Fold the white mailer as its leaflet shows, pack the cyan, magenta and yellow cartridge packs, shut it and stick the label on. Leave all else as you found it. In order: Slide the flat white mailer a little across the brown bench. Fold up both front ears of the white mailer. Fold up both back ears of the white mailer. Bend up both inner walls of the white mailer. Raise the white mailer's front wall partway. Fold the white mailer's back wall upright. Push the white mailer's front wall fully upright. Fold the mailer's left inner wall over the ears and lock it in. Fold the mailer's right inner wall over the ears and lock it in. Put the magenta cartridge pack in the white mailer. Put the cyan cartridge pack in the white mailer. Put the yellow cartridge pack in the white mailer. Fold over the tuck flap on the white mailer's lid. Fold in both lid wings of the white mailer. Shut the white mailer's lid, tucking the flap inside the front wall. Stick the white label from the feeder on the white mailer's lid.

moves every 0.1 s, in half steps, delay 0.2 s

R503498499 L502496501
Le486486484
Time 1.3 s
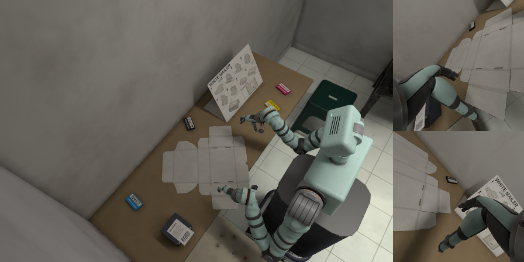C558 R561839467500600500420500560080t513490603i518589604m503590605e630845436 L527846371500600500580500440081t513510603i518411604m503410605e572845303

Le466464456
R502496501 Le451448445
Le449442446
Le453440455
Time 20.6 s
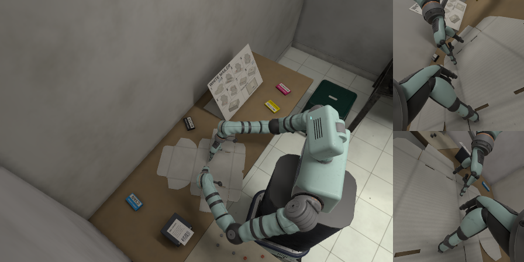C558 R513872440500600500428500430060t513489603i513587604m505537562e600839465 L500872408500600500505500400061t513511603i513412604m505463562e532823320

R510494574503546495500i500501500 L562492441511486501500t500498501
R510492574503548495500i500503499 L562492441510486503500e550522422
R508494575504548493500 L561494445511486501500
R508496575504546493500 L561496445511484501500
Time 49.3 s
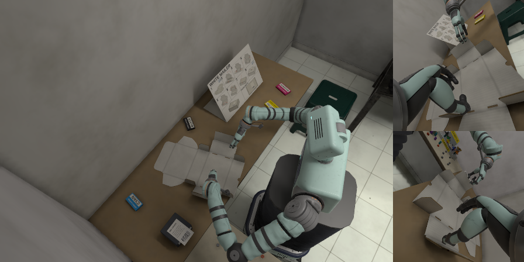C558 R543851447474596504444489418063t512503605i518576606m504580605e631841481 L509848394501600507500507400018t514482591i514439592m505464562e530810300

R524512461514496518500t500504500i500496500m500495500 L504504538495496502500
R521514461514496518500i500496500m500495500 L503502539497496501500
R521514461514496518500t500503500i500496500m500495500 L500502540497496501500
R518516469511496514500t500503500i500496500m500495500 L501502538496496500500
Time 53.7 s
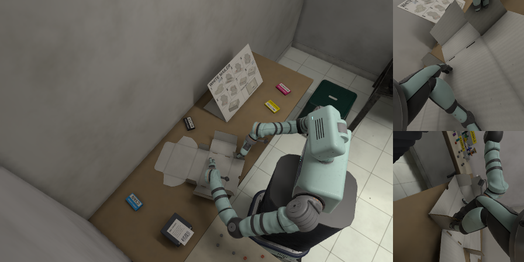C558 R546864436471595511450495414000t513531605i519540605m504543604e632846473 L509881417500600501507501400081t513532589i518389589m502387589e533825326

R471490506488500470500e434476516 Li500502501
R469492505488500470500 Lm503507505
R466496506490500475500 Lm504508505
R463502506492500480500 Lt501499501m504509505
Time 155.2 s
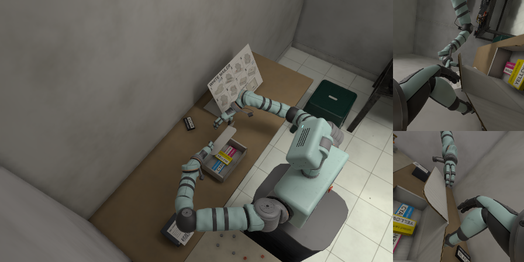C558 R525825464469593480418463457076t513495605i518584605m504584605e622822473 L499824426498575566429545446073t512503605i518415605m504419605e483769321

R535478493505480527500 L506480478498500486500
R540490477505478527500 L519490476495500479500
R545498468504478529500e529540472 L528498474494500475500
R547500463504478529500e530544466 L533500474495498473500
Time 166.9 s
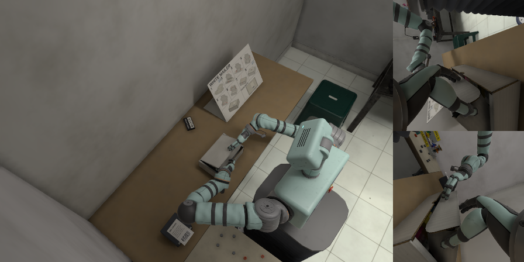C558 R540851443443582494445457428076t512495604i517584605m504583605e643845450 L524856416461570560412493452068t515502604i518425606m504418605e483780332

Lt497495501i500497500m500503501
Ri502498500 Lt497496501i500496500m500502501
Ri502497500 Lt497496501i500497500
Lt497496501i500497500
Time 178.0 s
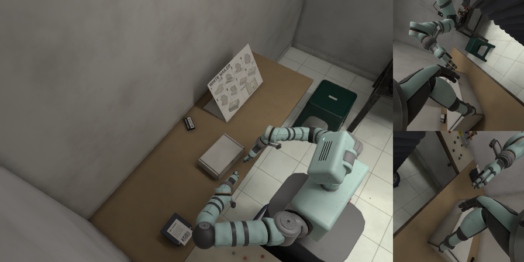C558 R560849428481593532430510429080t512490603i518590604m504589606e646836448 L531847390487593534435518426070t513502604i518419605m504419605e499764306

hold
hold
hold
hold
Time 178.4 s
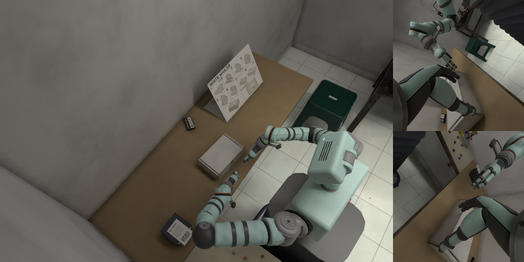C558 R560849428481593532430510429080t512490603i518590604m504589606e646836448 L531847390487593534435518426070t513502604i518419605m504419605e499764306

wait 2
R500498504t500502501i500498501 L498498495500496500500t500499500i500502500m500501500
R486494524496506498500t500510501i500491501m500494499 L482500469507480499500t500494500i500508500m500507500
R472490544490512497500t500515501i500485501m500489500 L465502440512462499500t500488500i500513500m500512500
R465490552488514496500t500511501m500488500 L455502424513454500500t500488500i500513500m500512500
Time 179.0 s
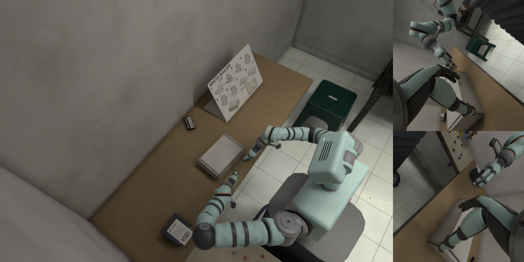C558 R558849430482593531429509430080t512492604i518586605m504588605e645835449 L529847387486593534440520422066t513500605i518422605m504421605e500767300

R466490555490514497500t500508500i500489500m500488500 L454502422513454500500t500489500i500513500m500512500
R467490557490516497500i500495500m500488500e470486507 L453502423513452500500t500490500i500505500m500507500
R466492559488516496500t500502498i500495500m500495500e466486506 L454502426513452500500t500497500i500505500m500505500
R466492559490514497500t500506499i500496500m500495500e467480508 L455502429513452500500t500497500m500504500
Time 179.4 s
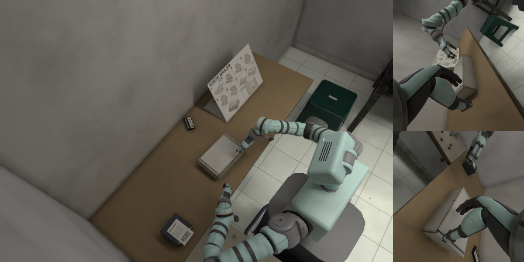C558 R550847442488596524422506438054t512505605i518571605m504573605e639831452 L518848370474590536471528409038t513487605i518437605m504435605e509776273

R466490559490514497500t500502500i500496500m500498500e467476508 L457502430513452500500t500501500i500500501m499500500e538488450
R465490557490514497500i500498500e462476508 L455502429516452499500t500495499i500503500m500501500e531478464
R465490557490516497500t500502500i500499500 L455502429516454499500t500498500i500501500m500501500
R467492557490516497500t501509499i500495499m500497499 L456502427513454500500t500496499i500504499
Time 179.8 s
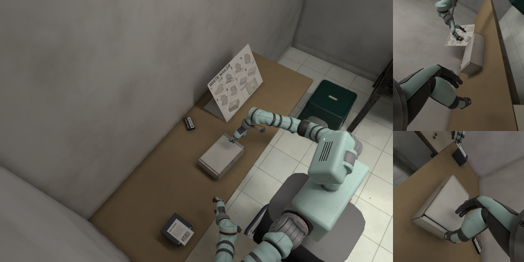C558 R542846455493598516415503447047t512508605i518567605m504569605e631826454 L508849354462586533505538408034t513484604i518438606m503438605e518774260

R469490554492514498500t500502500i500501500m500499500 L456502427513452500500t501490498i500507498m500504499
R481492535496508500500t500501500 L455502429513452500500t500499500i500499500m500501500
R493496514498504499500t500498500i500503500 L455502429512452499500t500502501
R501496503500502500500i500501500 L456504427512450499500
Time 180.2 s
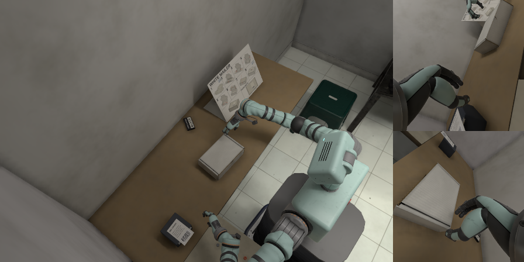C558 R535845466497599510411502455042t513512604i518567605m504567605e624820455 L497849338452583527536547420022t513477603i518444604m504441605e522769257

L455504429513452500500
R504498502 L457510439514458503500
L460520454513464506500
L469536481514478512500
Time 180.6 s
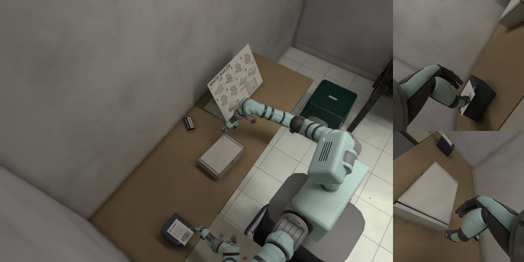C558 R535845466497599510411502455044t513511604i518568605m504568605e624820456 L487851323444581518560555442029t513481605i518439605m504440605e523769256

L478548505516492517500e504594491
L489534508510498512500e502568501
R503496499
hold
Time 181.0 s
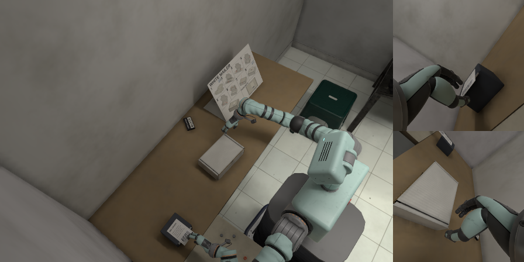C558 R535845466497599510410502455044t513511604i518568605m504568605e624820456 L481859321435574520560565454029t513482605i518439605m504440605e524784255

hold
hold
hold
L488504505501498503500
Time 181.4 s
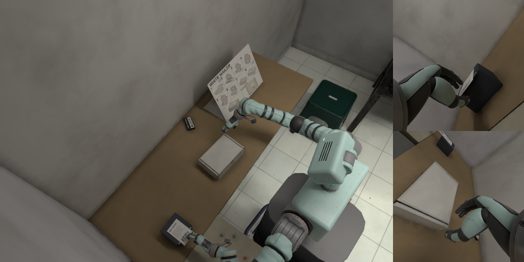C558 R535845466497599510410502455044t513511604i518568605m504568605e624820455 L481859321435574520560565454029t513482605i518439605m504440605e524785255

L477508511502498505500
L479506512501498503500
L482498514
L484494514
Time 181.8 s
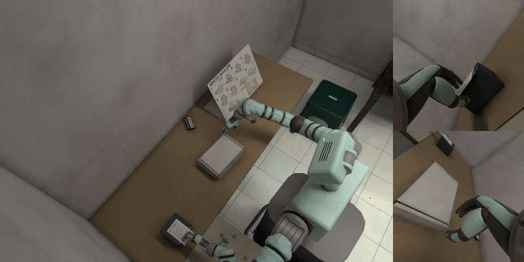C558 R535845466497599510410502455044t513511604i518568605m504568605e624820455 L477861323434572520559567455029t513482605i518439605m504440605e524788256

L488494512
L495494506
L501496503
hold
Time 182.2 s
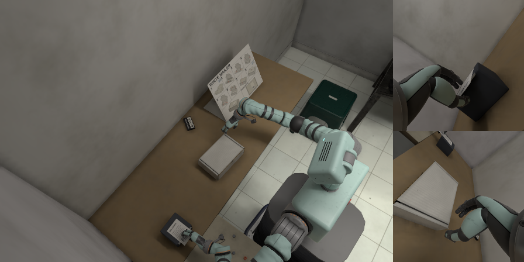C558 R535845466497599510410502455044t513511604i518568605m504568605e624820455 L474861325434572520559567455029t513482605i518439605m504440605e523789257

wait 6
L505496498t500494500i500504500m500504500
hold
L505496498t500494500i500505500m500505500
Lt500495500i500505500m500505500
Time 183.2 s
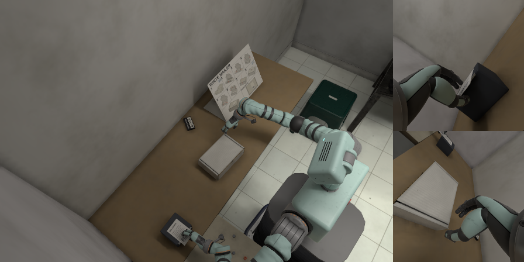C558 R535845466497599510410502455044t513511604i518568605m504568605e624820455 L474861325434572520559567455023t513478605i518442605m504443605e523789256

L504494497t500495500i500505500m500505500
L504494497t500495500i500505500m500505500
L505496498t500495500i500505500m500505500
L505496498t500495500i500505500m500505500
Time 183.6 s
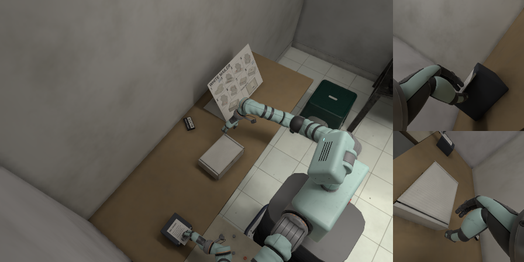C558 R535845466497599510410502455044t513511604i518568605m504568605e624820455 L474860325434572520559567455012t513472605i518448605m504448605e523789256

Lt500495500i500501500m500505500
L505496498t500497500i500502500m500501500
Lt500495498i500504499m500502499
L504498497t501492497i499507498m500504498
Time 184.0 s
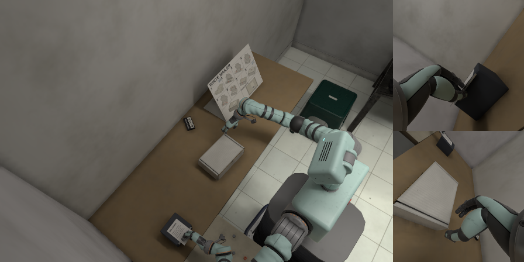C558 R535845466497599510410502455044t513511604i518568605m504568605e624820455 L475860324434572520559567455006t513469605i518449606m503451606e523789256

Lt501490496i499509496m500505497
Lt500493497
Lm500506497
Lt500496498
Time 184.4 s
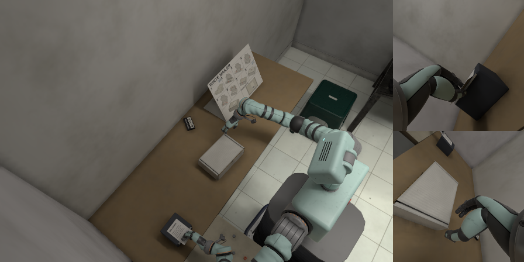C558 R535845466497599510410502455044t513511604i518568605m504568605e624820455 L475860324433572520559567455001t513464603i517451605m503451605e523788256

L505498498500500500500
L504488497503500504500
L503476499505500507500i500507498m501505498
L501468503506500510500
L497462505506500510500t499495498i500504499m501501499
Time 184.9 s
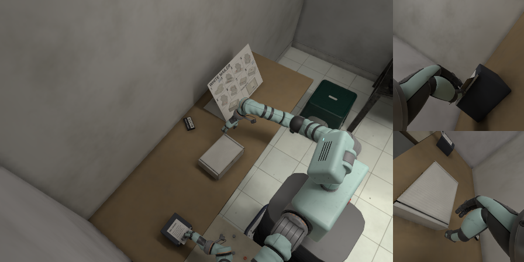C558 R535845466497599510410502455044t513511604i518568605m504568605e624820456 L475858325431569521557570457000t514465603i517454604m503454604e523788256

L494458508508500511500
L491456509508500511500
L492448507506500510500e493474505
L499440506508500511500m500502500
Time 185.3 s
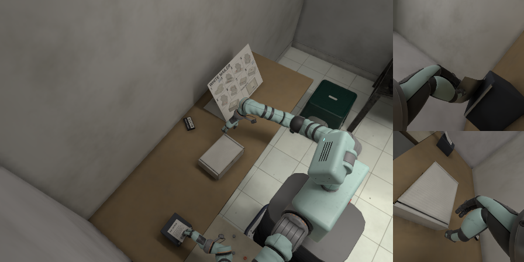C558 R535845466497599510411502455044t513511604i518568605m504568605e624820455 L473849326426563525551576461000t513464603i518455604m504454604e523785255

L507440517508500511500
L520452532505500507500t500496499m500502499
L537472561504502504500
L549490586504502504500
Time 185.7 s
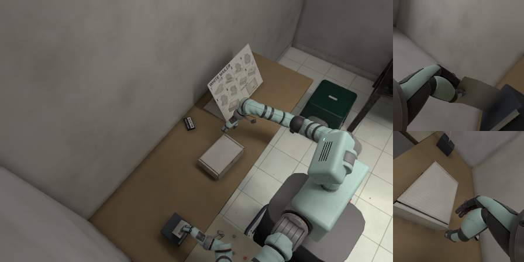C558 R535845466497599510410502455044t513511604i518568605m504568605e624819455 L474837330422557528546581464000t513464603i518455604m504454604e522780256

L555496596e489598530
L559498598503502504500t500495498e488602547
L559498598503502504500e491602558
L559496598503502504500e497600570
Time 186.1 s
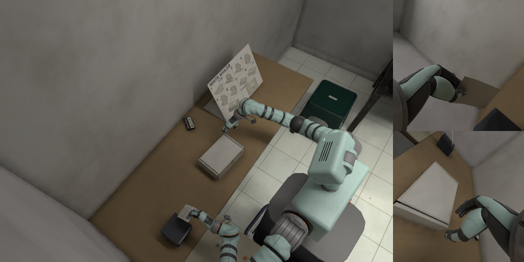C558 R535845466497599510410502455044t513511604i518568605m504568605e624820456 L485837351421554530544583466000t513464603i518454604m504454604e521801262

L558498595e501594579
L558498595503502504500e506586588
L557498597503504504500e509576596
L557498597e513564600
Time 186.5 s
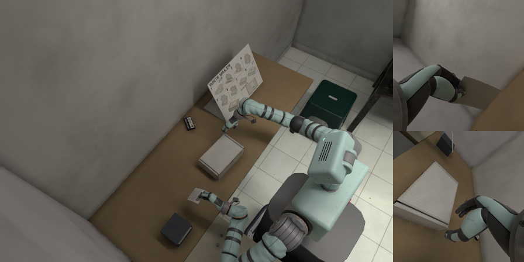C558 R535845466497599510410502455044t513511604i518568605m504568605e624820455 L497837372420551531542585468000t513464603i518454604m504454604e521822280

L558498595504502502500e518556603
L558498595504502504500e525546604
L555504592505504507500e526534597
L552508588509506509500e526524591
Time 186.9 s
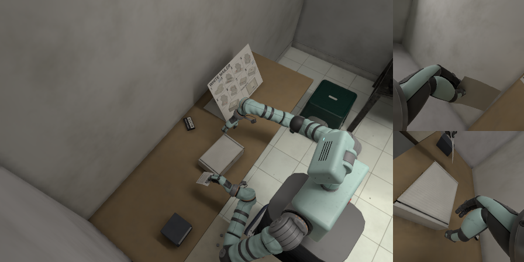C558 R535845466497599510410502455044t513511604i518568605m504568605e624820455 L509837394419549532539586469000t513464603i518454604m504454604e525835303

L551510586510508512500e529518586
L551512586512508512500e533512583
L551514586513508513500e536508585
L550514585512506512500e541502585
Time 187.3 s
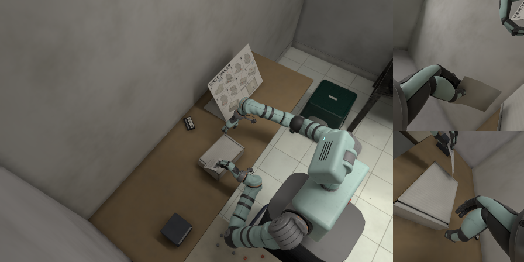C558 R535845466497599510410502455044t513511604i518568605m504568605e624820455 L520839415416539539530592474000t513464603i518454604m504454604e532840323

L550514585512506512500e546498583
L547514577512508512500e549492578
L529508545
hold
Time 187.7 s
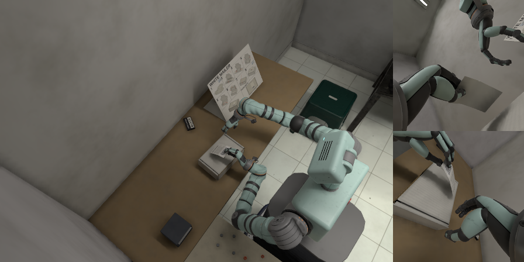C558 R535845466497599510410502455044t513511604i518568605m504568605e624820455 L531842434415526545519596482000t513464603i518454604m504454604e543840342

L497500496500502500500
hold
hold
hold
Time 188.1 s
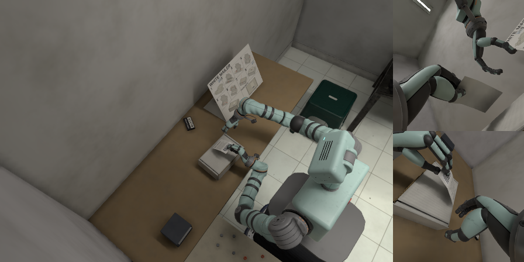C558 R535845466497599510410502455044t513511604i518568605m504568605e624820455 L532842436415525547518597482000t513464603i518454604m504454604e544839343

hold
L499498497
L497498496
hold
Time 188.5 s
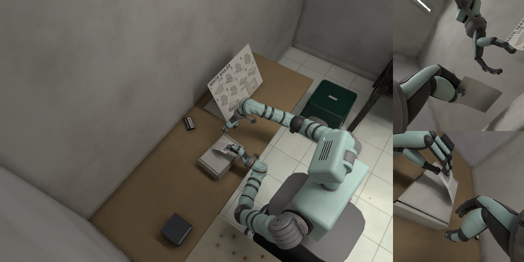C558 R535845466497599510410502455044t513511604i518568605m504568605e624820455 L532842436415525547518597482000t513464603i518454604m504454604e544839343

hold
hold
R495496491 L501512498
R488496483 L499528497
R486498480 L500530496499500497500
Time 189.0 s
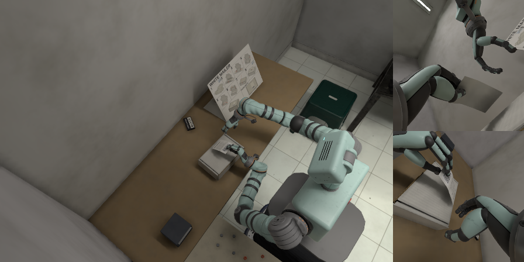C558 R535845466497599510410502455044t513511604i518568605m504568605e623820455 L531843436415525547518597482000t513464603i518454604m504454604e544840343

R486498480 L503528495496500496500
R485496481 L505526494494500495500
R485496481 L509526491493500492500t501496499i500504499
R487496480 L509522491492500489500
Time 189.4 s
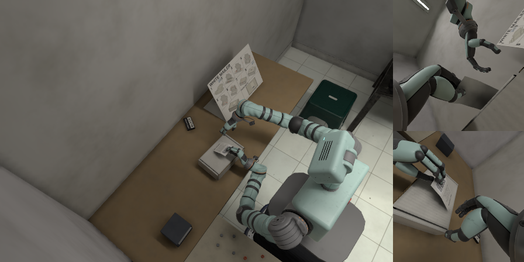C558 R532845462497599510411502455044t513511604i518568605m504568605e621819454 L532850435416527546520596480000t513464603i518454604m504454604e547841343

R487496480 L508518493490500488500
R485496481 L505514494491500491500m500503499
R486496482 L503508495494500495500t501495498
R493496488
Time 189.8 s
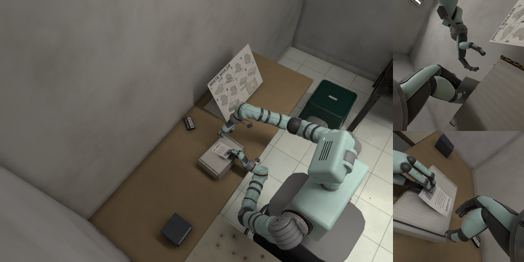C558 R529845459497599510410502455044t513511604i518568605m504568605e618819452 L533856434418537544527592474000t513464603i518455604m504454604e548843341

hold
hold
hold
R477514475 L502496496t500497499i500502499m500501499
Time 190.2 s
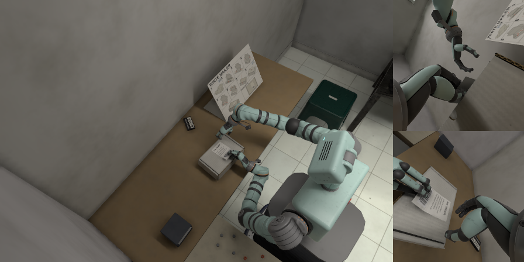C558 R527845457497599510411502455044t513511604i518568605m504568605e617819452 L533857434419539543529592472000t513464603i518455604m504455604e548843341

R453532455 L504494497t500499500i500499500m500499500
R458538455 L503492499500502500500t500501500
R475538465 L503492499t500502500i500498500m500498500
R492538480 L503494499500502500500t500503500i500498500m500498500
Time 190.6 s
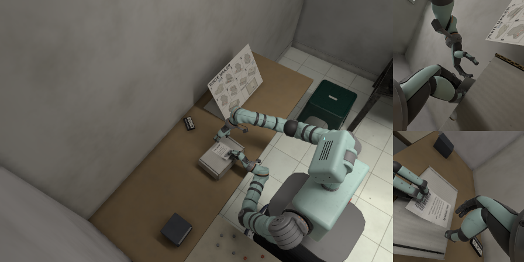C558 R521850451497599510411502455044t513511604i518568605m504568605e612820447 L534857434419539543529591472000t513465603i518454604m504454604e548843340

R502534492 Lt500503500i500497500m500497500
R504524497 Lt500507501i500495501m500495501
R503514499 Lt500508501i500495501m500495501
Lt500509501
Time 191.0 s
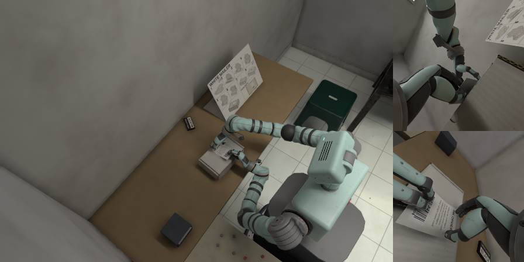C558 R519858447497599510411502455044t513511604i518568605m504568605e611822444 L534856434419539544528591471004t513468604i518452604m504452604e547843340

Lt500507500i500498500
R503504499 Lm500499501
R503498499 Li500499500
R506488496
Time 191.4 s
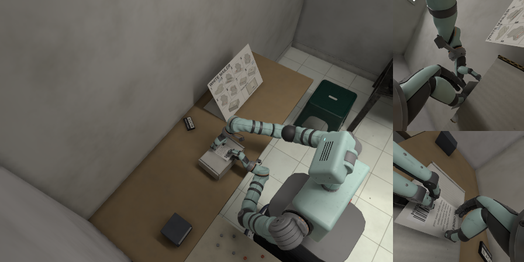C558 R519859447496599509411501455043t513511604i517567605m504568605e611823444 L534856434419539544528591471018t513478604i518447605m504447605e547843340

R512480490 Lt501500500
R520484483
R526494475 Lt500499501
R522502478e517522493
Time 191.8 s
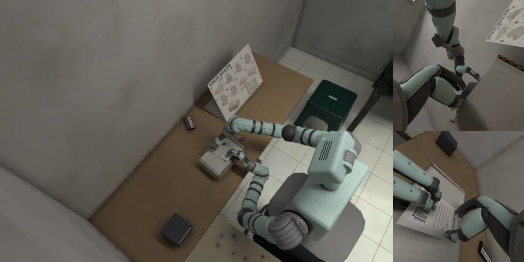C558 R520857446497599510410502455044t513511604i518568605m504568605e614824445 L534856434419539544529591471019t513478604i518447605m504447606e547843340

R516508486 Lt500498501
R509512491 Lt500498500
R504512496 L501496498
R502508496 Lt500498499
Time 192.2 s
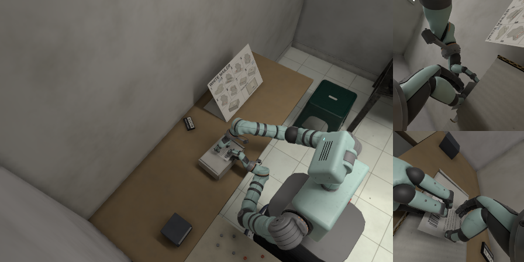C558 R524858442497599510410502455044t513511604i518568605m504568605e617828443 L534856434419539544528591471018t513477605i518447605m504447606e547843340

hold
hold
hold
hold
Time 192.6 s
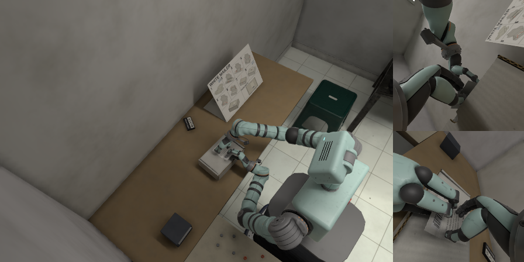C558 R525859442496599510410501455044t513511604i517567605m504568605e617828443 L534856434419539544528591471017t513476605i518447605m504447606e547843340

Ri501501501 L504498496
L506498492t500498500
L509496491
L509496491t499497499e498498499
